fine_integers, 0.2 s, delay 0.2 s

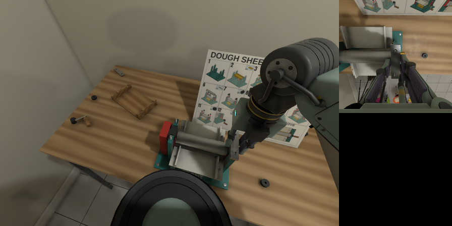R 421 -178 968, 0 0 -100, -26 -97 0, 23. Base. Head 2 52. Camera 231 2 1340, 62 2 -79, 3 -100 0
42079,-17824,96767,-31150,4043,-35,2338,0,0,0,274,9071

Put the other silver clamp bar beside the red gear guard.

42183,-17714,97298,-31153,4036,-68,3164,2,-8,-3,268,9071
